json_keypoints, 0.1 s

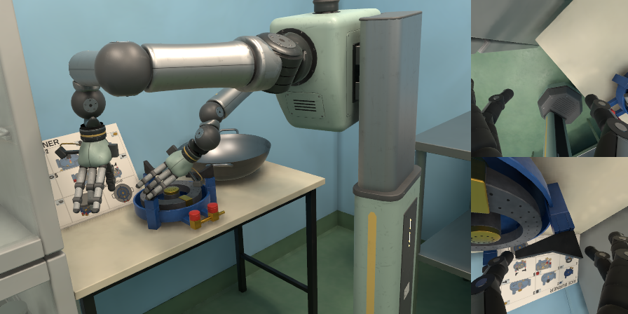R 557 167 133, 68 33 -65, -28 94 17, 108, tips 0 -65 146, 23 88 140, 0 61 147, -23 87 140. L 443 462 238, 1 1 -100, 50 -87 -1, 108, tips 0 64 145, 23 -102 129, 0 -62 147, -23 -103 129. Base. Camera -466 1138 684, 56 -76 -32, -82 -57 -7
{"right": {"points": [475.4, 127.6, 211.9, 575.4, 106.4, 122.3, 539.1, 227.0, 144.5], "thumb": [0.0, -64.7, 145.7], "index": [23.0, 88.3, 139.6], "middle": [0.0, 61.0, 146.6], "ring": [-23.0, 87.5, 139.8]}, "left": {"points": [441.9, 459.9, 357.7, 475.1, 406.2, 237.3, 411.3, 516.9, 238.1], "thumb": [0.0, 63.7, 144.7], "index": [23.0, -102.3, 129.0], "middle": [0.0, -61.7, 146.8], "ring": [-23.0, -102.8, 128.9]}, "base": [0.0, 0.0, 0.000]}

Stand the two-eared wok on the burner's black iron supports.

{"right": {"points": [475.1, 127.9, 222.6, 575.4, 105.8, 132.8, 538.5, 228.1, 155.3], "thumb": [0.0, -65.0, 144.8], "index": [23.0, 100.5, 131.1], "middle": [0.0, 62.0, 146.5], "ring": [-23.0, 98.7, 132.5]}, "left": {"points": [441.9, 459.8, 357.7, 474.9, 406.3, 237.3, 411.3, 516.7, 238.2], "thumb": [0.0, 63.3, 145.1], "index": [23.0, -101.9, 129.4], "middle": [0.0, -61.0, 146.5], "ring": [-23.0, -102.1, 129.3]}, "base": [-0.1, 0.0, 0.000]}
